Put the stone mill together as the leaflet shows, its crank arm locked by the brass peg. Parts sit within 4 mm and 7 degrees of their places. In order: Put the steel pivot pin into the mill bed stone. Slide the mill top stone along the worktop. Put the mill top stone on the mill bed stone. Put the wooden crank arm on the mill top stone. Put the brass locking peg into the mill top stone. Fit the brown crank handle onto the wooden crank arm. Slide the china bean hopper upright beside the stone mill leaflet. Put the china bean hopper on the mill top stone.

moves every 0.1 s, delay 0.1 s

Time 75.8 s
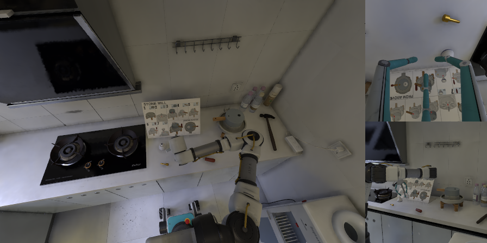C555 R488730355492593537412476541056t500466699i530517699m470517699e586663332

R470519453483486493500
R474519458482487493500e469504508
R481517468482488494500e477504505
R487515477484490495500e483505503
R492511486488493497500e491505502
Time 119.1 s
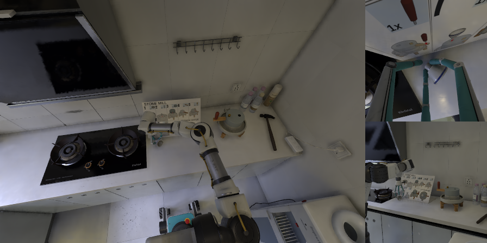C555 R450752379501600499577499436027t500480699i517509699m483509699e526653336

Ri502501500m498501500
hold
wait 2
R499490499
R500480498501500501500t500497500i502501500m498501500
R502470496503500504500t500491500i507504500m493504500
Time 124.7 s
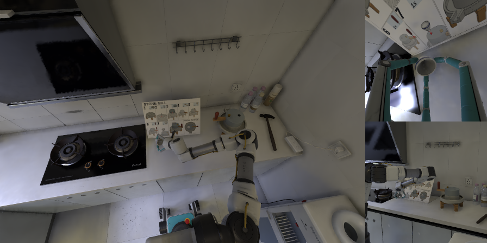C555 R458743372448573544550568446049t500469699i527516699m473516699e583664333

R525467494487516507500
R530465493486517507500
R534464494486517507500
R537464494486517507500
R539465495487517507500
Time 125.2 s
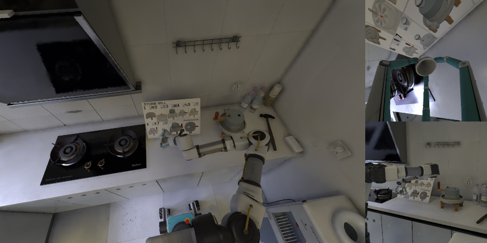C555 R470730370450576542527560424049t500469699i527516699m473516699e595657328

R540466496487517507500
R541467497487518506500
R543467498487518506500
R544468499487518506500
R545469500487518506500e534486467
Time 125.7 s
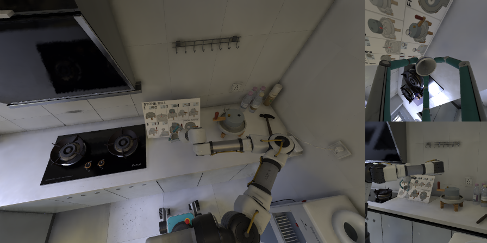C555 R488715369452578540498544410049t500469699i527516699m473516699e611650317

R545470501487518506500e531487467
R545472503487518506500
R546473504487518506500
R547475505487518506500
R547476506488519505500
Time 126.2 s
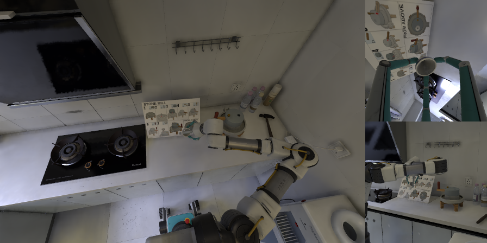C555 R509703370455581537469524408049t500469699i527516699m473516699e624645303

R547478507488519505500
R546479509488519505500
R546481510488519505500m508494498
R547482511488519505500
R547484512488519505500
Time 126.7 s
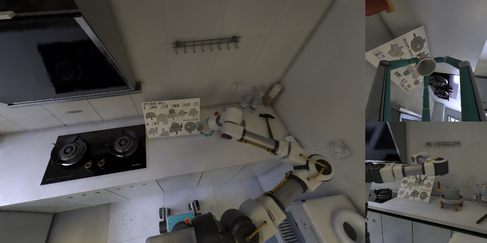C555 R530694374457584534442503418049t500469699i527516699m473516699e631646292

R547485513488519504500
R546487515489519504500e505499489
R545488516489520504500e503497493
R545490516489520504500e503497493
R545491517489520504500
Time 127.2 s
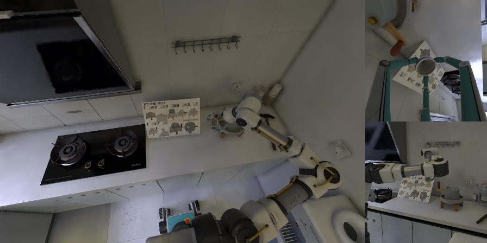C555 R551688380460586530422485440049t500469699i527516699m473515699e634645286

R544494518489520504500
R543496520490520504500
R542498521490520503500
R541499521490520503500
R540501521490520503500
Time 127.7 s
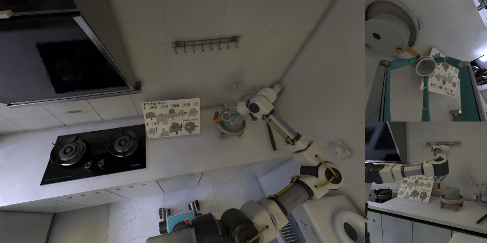C555 R571686389463589527409471469049t500469699i527516699m473515699e634644287

R538502522490521503500
R537504522490521503500
R535505522490521503500i493494498e489493515
R533508522491521503500
R530509521491521502500
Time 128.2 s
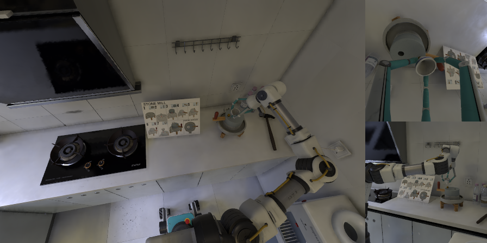C555 R589688398466591524407464504049t500469699i527515699m473515699e630642292

R527511520491521502500
R523513518491520502500
R517513513492518502500
R512511509494516501500
R506507504496511500500
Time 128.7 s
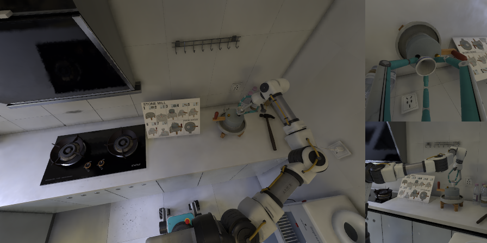C555 R601694407468593520415463537049t500469699i527515699m473515699e624641300

R503504502498508500500
R500502500499504500500
R499501499499503500500
hold
R499499499
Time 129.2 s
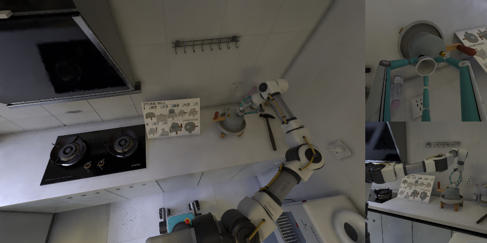C555 R603697409470593520421464549049t500469699i527515699m473515699e623641302

hold
hold
hold
R498500498500501501500
R498502498
R498504498
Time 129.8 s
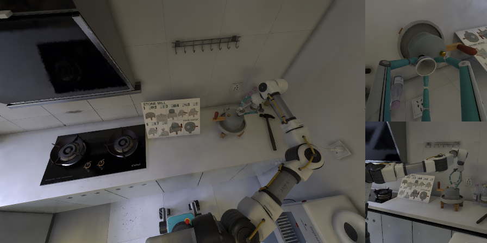C555 R603697409470593520421464550049t500469699i527515699m473515699e623641302

R498505498
R498505498
R499505498
R499506498i492496498
R499506498e498499502
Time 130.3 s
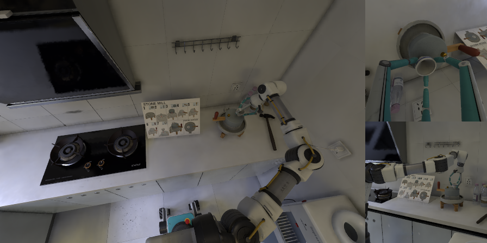C555 R603700409470593520422464550049t500469699i527515699m473515699e623642302

R499505498e499501501
R499503498e498499502
R499501498e498500503
Re498502502
hold
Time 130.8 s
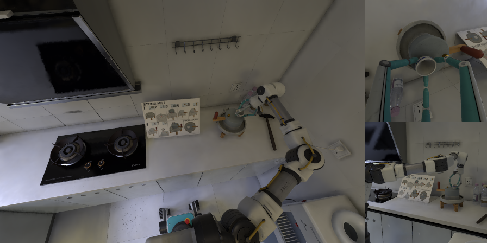C555 R603703409470593520422464550049t500469699i526516699m473515699e623642302

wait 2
Rt500505499i495496498m506496498
Rt500502500i498499500m502499500
Rt500499500i501500500m499500500
Ri501501500m499500500
Rt500498500i501501500m498501500
Rt500497500i502501500m498501500
Rt500494500i505503500m495503500
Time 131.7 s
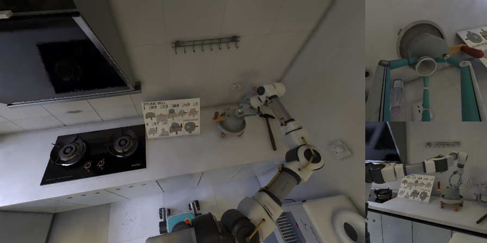C555 R603703409470593520422464550054t500467699i528517699m471517699e623642302

hold
Ri504502500
hold
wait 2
R501492497
R503486496
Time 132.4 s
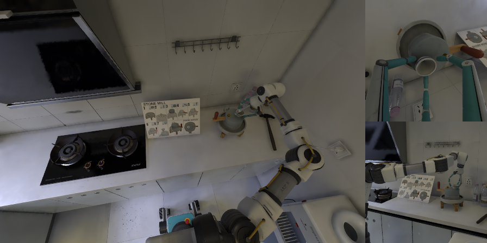C555 R603703409470593520422464550065t500461699i534520699m466519699e623642302

R505480495
R504478492501501498500
R503475486503502495500
R501472477505503492500
R498473462507505488500
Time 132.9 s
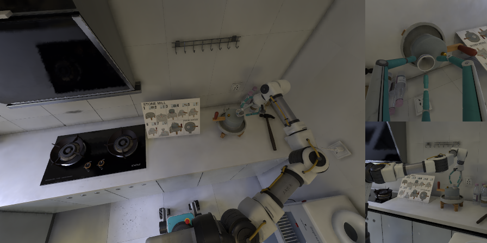C556 R605695406473594522421465551065t500461699i534520699m466519699e625641299

R495477449509506485500
R492483438511507483500
R490488433511507482500
R489491430511507482500
R489492431510507482500
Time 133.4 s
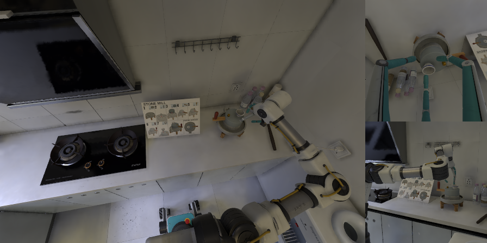C555 R605687384499592538420477555065t500461699i534520699m466519699e638648278

R491491439508506485500
R493490450506505488500
R495490465504503492500i500500501
R497492477502502494500
R499494487501501497500
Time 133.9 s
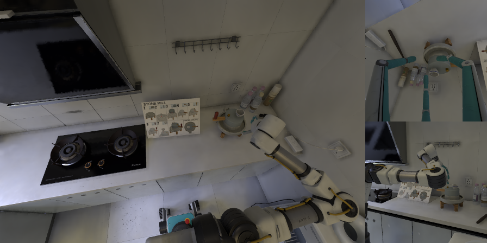C555 R604683362520585548420486559065t500461699i534520699m466519699e643656263

R499495493500501498500
R499497496
hold
hold
hold
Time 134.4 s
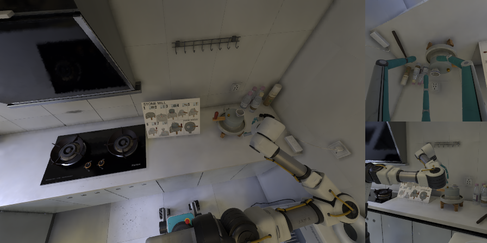C555 R604681360523585548421487560065t500461699i534520700m466519699e643656262

hold
hold
hold
hold
hold
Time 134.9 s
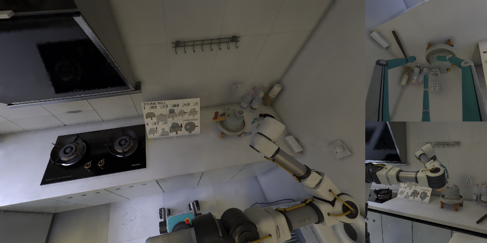C555 R604682360523585548421487560065t500461699i534520700m466519699e643656262

hold
hold
hold
hold
hold
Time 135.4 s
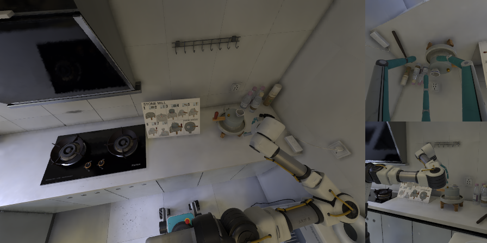C555 R604682360523585548421487560065t500461699i534520700m466519699e643656262

done
